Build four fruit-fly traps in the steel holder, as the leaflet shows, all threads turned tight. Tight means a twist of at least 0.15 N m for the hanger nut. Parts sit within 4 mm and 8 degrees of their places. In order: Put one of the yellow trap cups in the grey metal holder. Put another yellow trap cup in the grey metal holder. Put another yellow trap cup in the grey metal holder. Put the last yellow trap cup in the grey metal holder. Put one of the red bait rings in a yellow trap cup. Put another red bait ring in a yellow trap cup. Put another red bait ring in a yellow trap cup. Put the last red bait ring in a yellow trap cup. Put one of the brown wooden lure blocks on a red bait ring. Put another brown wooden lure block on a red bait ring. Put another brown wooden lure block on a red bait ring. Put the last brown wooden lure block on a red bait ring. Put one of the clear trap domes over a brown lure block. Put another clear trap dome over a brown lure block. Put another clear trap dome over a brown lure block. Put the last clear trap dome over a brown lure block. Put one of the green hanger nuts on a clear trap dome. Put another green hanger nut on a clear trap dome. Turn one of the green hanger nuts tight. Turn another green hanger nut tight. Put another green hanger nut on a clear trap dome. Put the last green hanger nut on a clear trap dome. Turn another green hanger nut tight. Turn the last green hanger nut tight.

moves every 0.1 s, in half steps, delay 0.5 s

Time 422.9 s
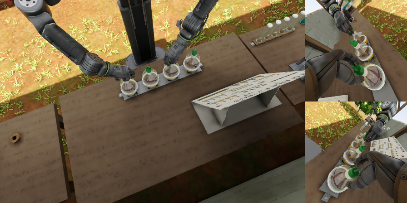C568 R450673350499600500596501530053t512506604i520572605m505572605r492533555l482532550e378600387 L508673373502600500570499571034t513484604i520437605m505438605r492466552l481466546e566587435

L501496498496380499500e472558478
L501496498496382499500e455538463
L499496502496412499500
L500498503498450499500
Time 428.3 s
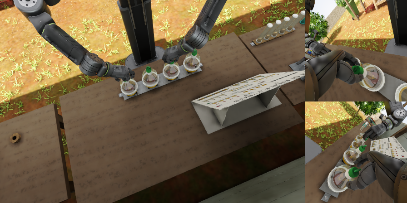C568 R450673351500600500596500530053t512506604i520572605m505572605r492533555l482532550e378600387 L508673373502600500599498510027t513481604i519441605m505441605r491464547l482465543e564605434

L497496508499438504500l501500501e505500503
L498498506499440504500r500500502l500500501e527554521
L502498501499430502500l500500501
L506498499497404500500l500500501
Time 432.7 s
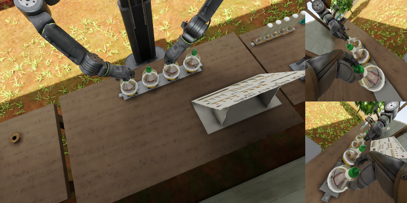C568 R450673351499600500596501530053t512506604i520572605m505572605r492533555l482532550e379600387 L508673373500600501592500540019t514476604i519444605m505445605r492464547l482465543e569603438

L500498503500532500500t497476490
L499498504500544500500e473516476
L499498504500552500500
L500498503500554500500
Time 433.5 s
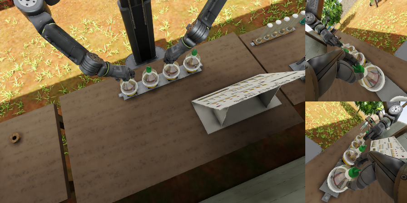C568 R450673351499600500596501530053t512506604i520572605m505572605r492533555l482532550e378600387 L508673373500600501600500507019t516476604i519443605m505446605r492464547l482465543e564607435

hold
hold
hold
L498498503500498500500t495488496i499508498m500505498
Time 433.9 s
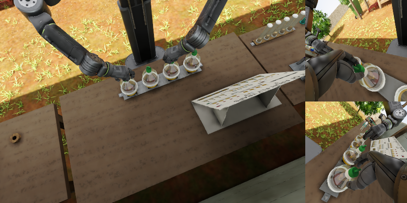C568 R450673350500600500596500530053t512506604i520572605m505572605r492533555l482532550e378600387 L508673373500600501600500491018t517476604i519443605m505446605r492464547l482465543e561608432

L499498504498494499500t501500500i499500500m499500500
L499498504498478499500t500501500i500499500m500499500
L499498504498458499500t500501500i500498500m500498500e521484515
L500498503500430500500t499501500i500498500m500497500
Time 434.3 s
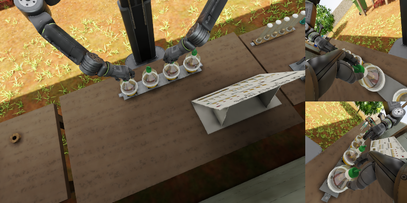C568 R450673351499600500596501530053t512506604i520572605m505572605r492533555l482532550e378600387 L508673373500600500600500499019t515476604i520443605m505446605r492464547l482465543e563608434

L500500503500408500500t500502500i500497500m500497500e531442519
L500498503500402500500t499506500i500495500m500494500r500500502l500500502
L500496503499408502500t498505500i500497500r500501503l500501503e502416494
Re504500498 L498496506500414503500r500502506l500502505e503454500
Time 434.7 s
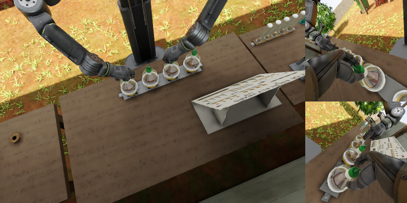C568 R450673351499600500596501530053t512506604i520572605m505572605r492533555l482532550e378600387 L508673373500600500599500511023t516479604i520442605m505444605r492464547l482465543e565607435

Re504498498 L495498507500410503500t498501500e512516514
L498498503498400503500l500500503
L502496497494398501500r500500502l501500501
L505492496494406501500r500500502l501500501
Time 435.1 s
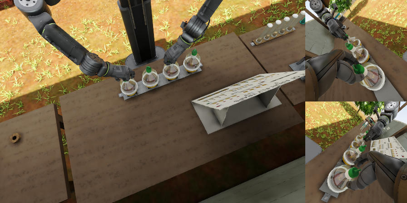C568 R450673351499600500596501530053t512506604i520572605m505572605r492533555l482532550e378600387 L508673373502600500580498560032t515483604i520437606m505439605r492465548l482465544e569595437

L502494497494434501500l500500501
Lr500500502l500500501
Ll500500501
hold
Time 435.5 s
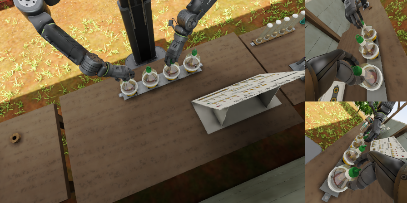C568 R450673351500600500596500529053t512506604i520572605m505572605r492533555l482532550e379600387 L508674374501600502545498589034t513484604i520437606m505438605r492466553l482467548e571600439

hold
hold
L503500502500502500500t500495500i500506500m500506500
L504500501500506500500t500490500i500511500m500510500
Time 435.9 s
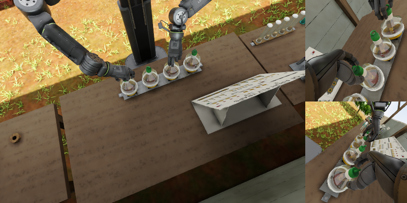C568 R450673351499600500596501530053t512506604i520572605m505572605r492533555l482532550e379600387 L508673373500600500511500599034t513484604i520437606m505438605r492466555l482467549e569605439

L504500501500508500500t500493499i500504499m500503499r500500499
L503498502500510500500t499500500i500502500m500501500r499500500
L502498501500524500500t500494499i500505499m500504499r500500499
L502498501500536500500t501484495i499511497m500510497r500500498l500500498e504478501
L500498503500534500500t502474491i498514496m500513495l501500498
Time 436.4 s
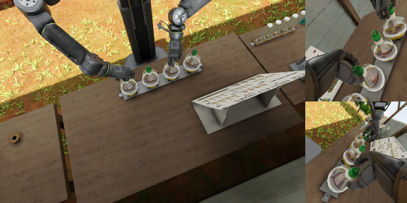C568 R450673351499600500596501530053t512506604i520572605m505572605r492533555l482532550e379600387 L508673373500600500511500599029t513482604i520440606m505440605r492466556l482467550e570605439

L500498503500526500500t502474490r500500497
L500498503500518500500i498513496m500512495l501500498
L500498503500514500500r500500498
L500498503500514500500t499476491i499514495r500500498l500500498
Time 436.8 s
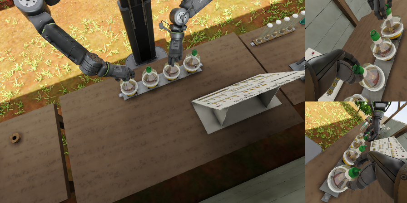C568 R450673351499600500596501530053t512506604i520572605m505572605r492533555l482532550e379600387 L508673373500600500520500598021t513479604i520445605m505444605r492466555l482467550e570604440

L500498503500514500500t498476491m499512495r500500498l500500498
L500498503500514500500
L500498503500512500500t496475490r500500498l500500498
L499498504500512500500
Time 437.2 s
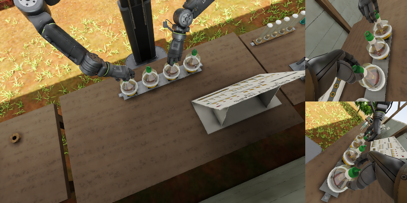C568 R450673351499600500596501530053t512506604i520572605m505572605r492533555l482532550e379600387 L509673373500600500535500594018t516476604i519445605m505445605r492466552l483467547e571601440

L499498504500514500500
L499498504500514500500t495475490r500499499l500499499
L500498503500496500500
hold
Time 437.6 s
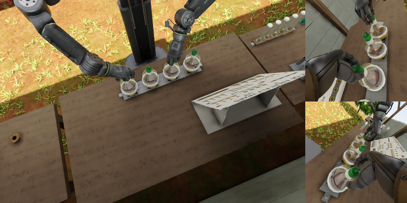C568 R450673351499600500596501530053t512506604i520572605m505572605r492533555l482532550e379600387 L509673373500600500543500590018t517477604i520446605m505446605r492467550l482467545e571600440

Lt493475490r500499499l500499499
hold
hold
Lt496486496i499507498m500506498
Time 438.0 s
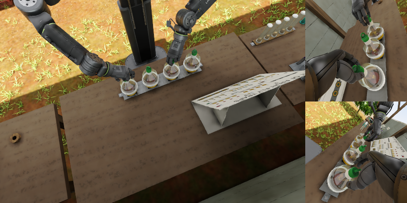C568 R450673351499600500596501530053t512506604i520572605m505572605r492533555l482532550e379600387 L509673373500600500548500588018t517477604i520446605m504447605r492466548l482466544e571599440

R500496503 L500496503t500499500i500501500m500501500
R500492503 L500492503t500501500i500499500m500499500
R500484503 L500486503t500501500i500498500m500498500
R500472503 L500472503t499501500i500498500m500498500
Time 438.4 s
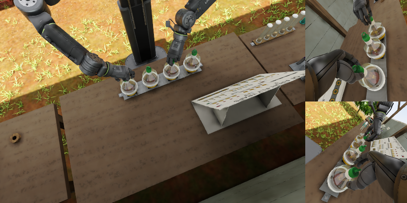C568 R450673351499600500596501530053t512506604i520572605m505572605r492533555l482532550e379600387 L509673373500600500544499590018t517477604i521446605m504446605r492465547l482465543e571600440

R500458503 L500458503t499502500i500497500m500498500
R500432503 L502442504500496500500t498507500i500492500m500492500r500500502l500500502
R500410503500502500500 L502430511500490500500t497512500i500488500m501487500r500501503l500501503
R499396502500510500500e480456511 L501418540499480502500t497512500i499488500m501487500r500501506l500502505e520458527
R494398501500518500500 L498412572499474502500l500501503e528454537
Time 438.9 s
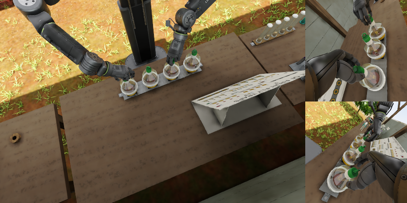C568 R450671351499600500596501530053t512506604i520572605m505572605r492533555l482532550e378599387 L509671373500600500544499590023t517479605i521443605m504444605r492465547l482465543e571599440

R486416500500526500500 L496412593500474500500t498504500l500500503
R476438496501530498500 L494418596500480500500r500500503l501500503
R470450491501530498500 L495432587500486500500
R469458488500526500500 L496450573500490500500
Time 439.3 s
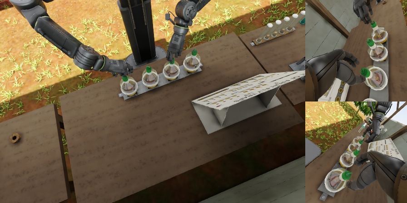C568 R450656350500600500596501526053t512506604i520572605m505572605r492533555l482532550e375594389 L509659376500600500537500593047t514491605i520431606m505431605r492466552l482467546e573593442

R475474490500518500500 L497472554
R483494496500510500500 L498490535
L499500522
hold
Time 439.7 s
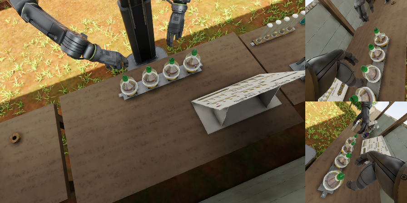C568 R446645349500600500599500510053t512506604i520572605m505572605r492533555l482532550e370588393 L508645391500600499527501596052t513493605i520429606m505429605r492466555l482467550e579586450

hold
hold
hold
L500498503500498500500
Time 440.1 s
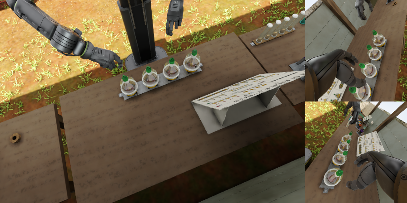C568 R443643348500600500600500504053t512506604i520572605m505572605r492533555l482532550e367588395 L508643397500600499525501597052t513493605i520429606m505429605r492466556l482467550e581585453

hold
R502498504
hold
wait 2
R508512506500496500500t500505501i500497500m500497500
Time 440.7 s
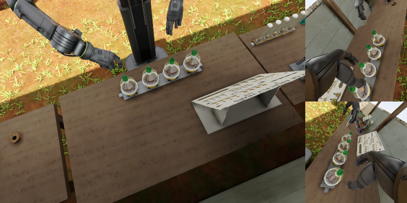C568 R443643348500600500600500504053t512506604i520572605m505572605r492533555l482532550e367588395 L508643397500600500524500597052t513493605i520429606m505429605r492466556l482467550e581585453

R519528508500490500500t500507501i500495500m500495500
R528552512500484500500i500495500
R534568514500480500500t500504500i500495500m500495500
R532580513500480500500t500501500i500499500m500499500
R526586511500484500500t501508499i500496500m500496499r500501499l500501499
R516586509t500501500i500499500m500499500r500501501l501500500e532530479
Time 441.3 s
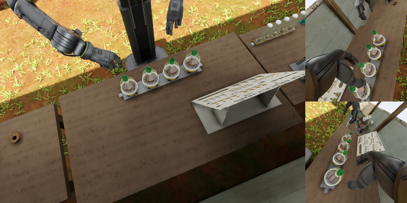C568 R444645348500600500600500506047t512510605i520569605m505569605r492533555l482532550e368588394 L508643397500600500524500597052t513493605i520429606m505429605r492466556l482467550e581585453

R510580507499494502500t501508498i500495499m500495499r500501500l501500499
R504566505t500498500i500499500m500500501r500500501l500500501
R500550503i500501500
R499534502498500499500i500502501
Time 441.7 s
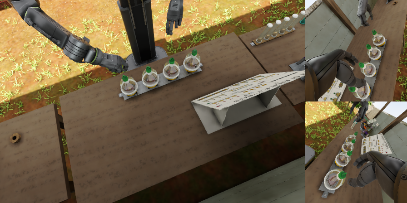C568 R449656350500600500599500516039t512514605i520565605m505566605r492533555l482532550e373593390 L508643397500600500524500597052t513493605i520429606m505429605r492466556l482467550e581585453

R500520503
R500510503
hold
hold
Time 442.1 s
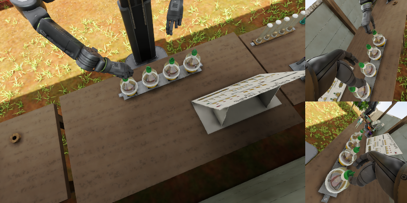C568 R451669350499600500598501520032t513518604i520562605m505563605r492534555l482533550e377598388 L508643397500600500524500597052t513493605i520429606m505429605r492466556l482467550e581585453

hold
R498498503500504500500t500503500i500496500m500496500
R498498503500506500500t500509500i500491500m500491500
R498498503500508500500t500503499i500498499m500498499
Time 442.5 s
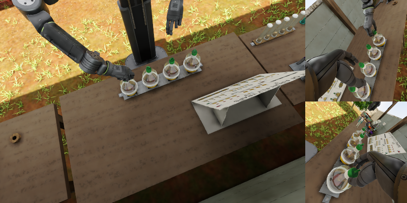C568 R451673350500600500598500520036t513515604i520564606m505564606r492534555l482533550e377599388 L508643397500600500524500597052t513493605i520429606m505429605r492466556l482467550e581585453

R499498502500510500500t501512498i499494499m500494498r500500499l501500498
R500498503500524500500t502520494i499490497m500490496r500500497
R500498503500536500500t502526491i499486496m500487495
R500496503500542500500l500500498
R500496503500542500500t503524491m500487496r500500498l500500498
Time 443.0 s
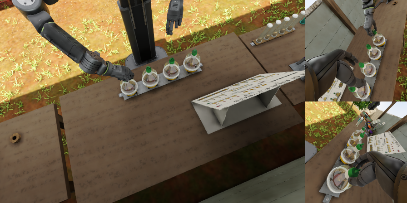C568 R450673350500600500599500517025t513521604i520558606m505558606r492534555l482533550e377599388 L508643397500600500524500597052t513493605i520429606m505429605r492466556l482467550e581585453

R500496503498540499500t505524491m499487495r500500498e493476503
R500498503500540500500t507524491i498490497r500500498l500500498
R500498503500540500500r499500498
R500498503500538500500t510524490m499486494r499500498l500501498e496488502
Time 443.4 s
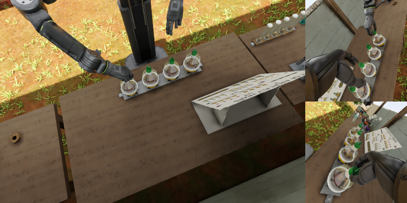C568 R450673350500600500600500503019t512524604i520555605m505557605r492534553l483533548e374598390 L508643397500600500524500597052t513493605i520429606m505429605r492466556l482467550e581585453

R500498503498536499500e491500506 Le498494499
R499498502498532499500t513525490r500501498l500501498
R500496503500522500500e495508504 L499498502e500494497
R502496501t514524490
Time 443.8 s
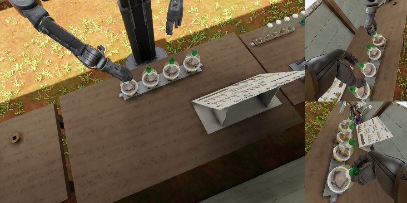C568 R450673350500600500598500479019t508524604i520554604m505558605r492534551l482533546e373594390 L508643397500600500524500597052t513493605i520429606m505429605r492466556l482467550e581585453

R502496501500506500500
Rt516524490i497491497r500501499l500501499
hold
R500498503500500500500
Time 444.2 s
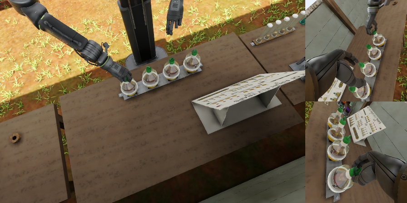C568 R450673351500600500592500460018t506525603i521553604m505558605r492534548l482534544e372594391 L508643397500600500524500597052t513493605i520429606m505429605r492466556l482467550e580584453

hold
Rt516525490i497490497r500501500
hold
Rt517525489i497489496
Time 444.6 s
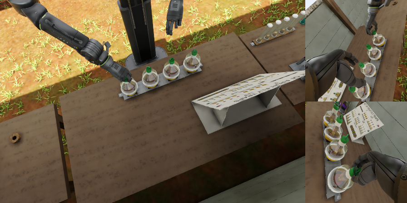C568 R450673350500600500591500458018t508525603i521554605m505557605r492535547l482535543e371594391 L508643397500600500524500597052t513493605i520429606m505429605r492466556l482467550e580584453

Rt512518494i498492497m500490496
Rt503505499i499498499m500497499
R500494503t499500500i500501500m500501500
R500490503t499499500m500501500
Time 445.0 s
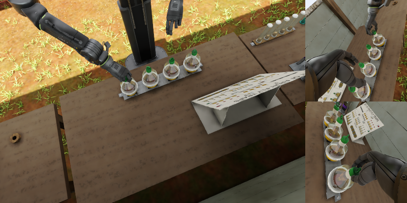C568 R450673351500600500591500459018t508525603i521554605m505557605r492536547l481535543e371594391 L507643397500600500524500597052t513493605i520429606m505429605r492466556l482467550e580584453

R500484503t500498500i500502500m500501500
R500470503t501498500i500503500m500502500
R500454503t501493500i500507500m500506500r500499501l500500501
R500426500500502500500t503488500i499512501m500511500r500498503l500499503
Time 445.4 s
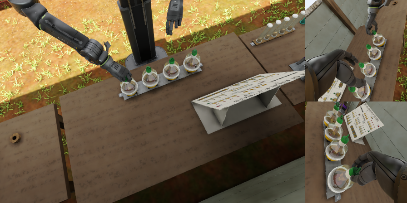C568 R450673351500600500591500459021t508524604i521555605m505559605r492536547l481535543e371594391 L508643397500600500524500597052t513493605i520429606m505429605r492466556l482467550e580584453

R497402498500506500500t503486501i499513501m500512500r500498505l501497504
R486388492500514500500i499509500m500507500r500499503l500499503
R477390491500520500500t502495500m501502500r500500502l501498503e473468525
R470406491500522500500r500500502e476472524
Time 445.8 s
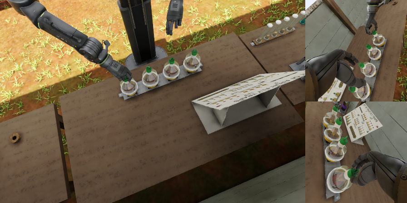C568 R450668350500600500591500458031t509519604i521560605m505563605r492536548l481535543e370593392 L508643397500600500524500597052t513493605i520429606m505429605r492466556l482467550e580584453

R467426494500520500500l501499502
R475458497500514500500r500500502
R483484500r500500502
R492498501499504502500l500500501
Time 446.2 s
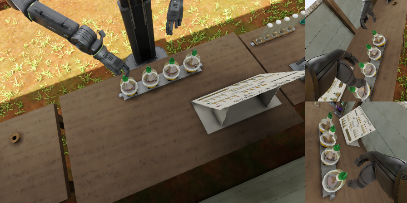C568 R448652349500600500588500453052t512507605i520571605m505572605r492534551l482533547e366588396 L508643397500600500524500597052t513493605i520429606m505429605r492466556l482467550e580584453

R496502502
Rr500500501l500501501
hold
hold
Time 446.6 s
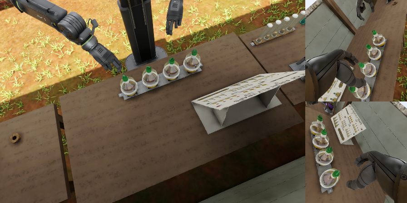C568 R444643348500600500583499445052t512507604i520572605m506572605r492534554l482532549e362586400 L507643397500600500524500597052t513493605i520429606m505429605r492466556l482467550e580584453

hold
hold
hold
hold
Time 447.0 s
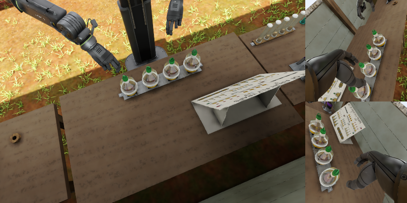C568 R443643348500600499583500444052t512507604i520572605m506572605r492534555l482533550e362586400 L508643397500600500524500597052t513493605i520429606m505429605r492466556l482467550e580584453

hold
hold
hold
hold
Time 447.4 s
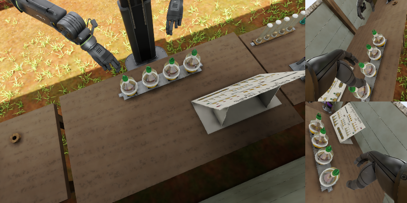C568 R443643348500600499583500444052t512507604i520572605m506572605r492534555l482533550e362586400 L508643397500600500524500597052t513493605i520429606m505429605r492466556l482467550e580584453

hold
hold
hold
hold
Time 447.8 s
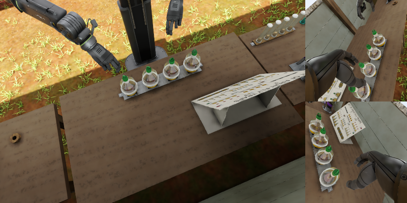C568 R443643348500600499583500444052t512507604i520572605m506572605r492534555l482533550e362586400 L508643397500600500524500597052t513493605i520429606m505429605r492466556l482467550e580584453

done
